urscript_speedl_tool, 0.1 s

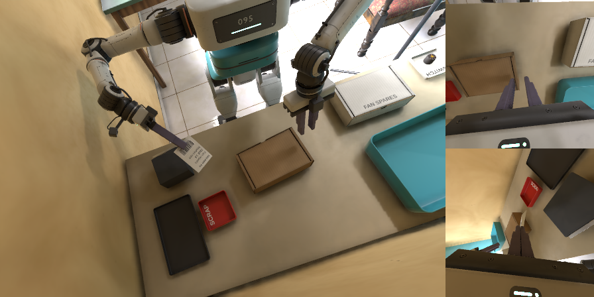R -250 669 283, 73 53 -43, -41 85 34, 0. L 152 697 327, 9 98 -19, 91 0 42, 27. Base. Camera 846, -16 92 36, 99 17 0

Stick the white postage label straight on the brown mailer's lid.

speedl(in_tool([-0.079, -0.112, 0.196, -0.09, -0.83, -0.49]), a=5) # right
rq_move(255) # right
speedl(in_tool([0.000, 0.000, 0.000, 0.00, 0.00, 0.00]), a=5) # left
rq_move(202) # left
set_base([0.000, 0.000, 0.00])
